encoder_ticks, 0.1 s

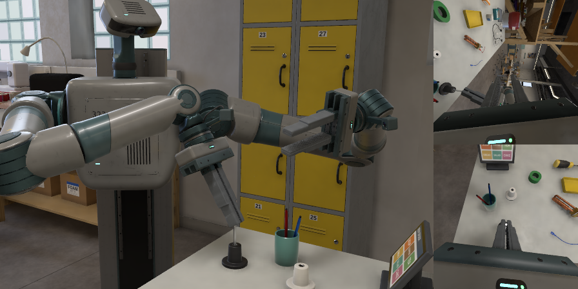R joints 84 -9 -76 110 -118 91 61, 441 272 98, 29 42 -86, 81 -59 -1, 5. L joints -27 73 50 123 -45 48 60, 486 370 267, 57 -81 -16, 26 -1 97, 30. Torso joints 548. Camera 1311 191 427, -98 5 -20, 5 100 1
3007,1942,1184,3296,709,3083,2736,5,1740,2878,2615,3446,1537,2593,2734,30,548

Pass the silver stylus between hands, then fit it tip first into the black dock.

3003,1942,1180,3296,705,3081,2736,0,1740,2878,2614,3445,1538,2593,2733,30,548
